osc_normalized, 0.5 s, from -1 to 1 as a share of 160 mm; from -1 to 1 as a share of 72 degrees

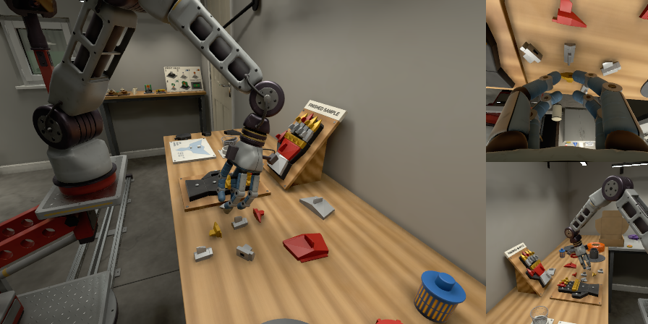R 667 -349 82, -36 -6 -93, 15 -99 1, 17, tips 18 -16 146, 18 16 146, -18 17 147, -18 -16 146. Base. Camera 519 -801 409, 33 84 -43, 93 -36 0

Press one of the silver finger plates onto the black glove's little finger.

[-0.009, -0.010, -0.067, 0.002, 0.009, -0.069, 0.74, 0.000, 0.000, 0.000, 0.000, 0.000, 0.000, 0.000, 0.000, 0.000, 0.000, 0.000, 0.000, 0.000, 0.000, 0.000]
